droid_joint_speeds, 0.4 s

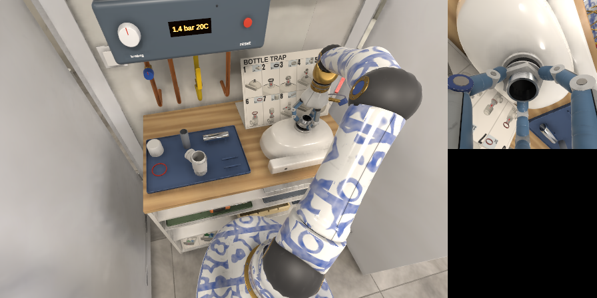R joints 44 41 26 77 -19 66 -137, 541 -256 139, -1 -1 -100, -52 86 0, 47, tips 0 -31 146, 28 16 146, -26 16 146. Torso joints 497. Base. Camera 14 140 714, 60 -9 -80, -14 -99 0

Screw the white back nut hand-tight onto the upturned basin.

[-0.28, -0.05, -0.44, -0.02, 0.29, -0.02, 1.76, 0.77, 0.000, 0.000, 0.000, 0.000, 0.000, 0.000, 0.000, 0.000, 0.000, 0.000, 0.000, 0.000, 0.000]
